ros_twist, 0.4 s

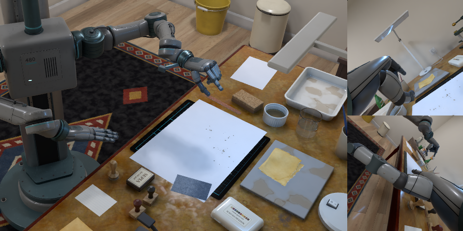R 583 42 55, 17 19 -97, -22 96 15, 93, tips 123 8 34, 27 141 92, 5 150 97, -17 141 93, -39 120 81. L 557 491 177, 64 31 -71, -63 -32 -71, 28, tips 15 -15 122, 15 -80 123, 6 -36 86, -9 -31 79, -18 -32 70. Camera 1628 -213 1104, -68 36 -64, 41 91 7

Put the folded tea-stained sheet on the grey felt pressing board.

finished: true
